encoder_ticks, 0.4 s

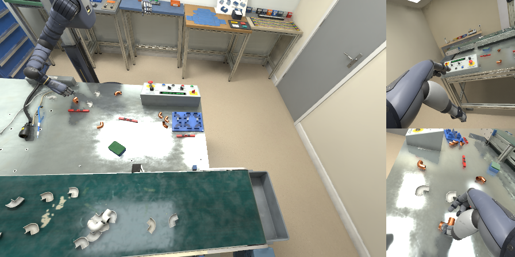R joints -44 1 86 97 85 -84 -47, 4 -538 81, 17 30 -94, 88 -48 0, 19, tips 15 23 124, 15 70 126, 6 44 74, -10 40 66, -22 39 60. L joints 41 57 -31 92 127 -71 -48, 502 220 328, -11 -57 -81, -37 78 -50, 96, tips 15 12 123, 21 -106 124, 4 -106 125, -13 -107 122, -28 -104 102. Torso joints 760. Base. Camera 682 -1477 1011, 16 54 -83, 99 -10 13
1542,2057,3025,3153,3015,1095,1509,19,15,23,124,15,70,126,6,44,74,-10,40,66,-22,39,60,2511,2698,1695,3096,3498,1241,1503,96,15,12,123,21,-106,124,4,-106,125,-13,-107,122,-28,-104,102,760,0,0,2048

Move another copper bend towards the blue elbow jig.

1569,2053,2997,3093,2995,1124,1445,18,15,23,124,15,70,126,7,43,74,-10,40,65,-22,39,60,2511,2698,1695,3096,3498,1241,1503,96,15,12,123,21,-106,124,4,-106,125,-13,-107,122,-28,-104,102,760,0,0,2048
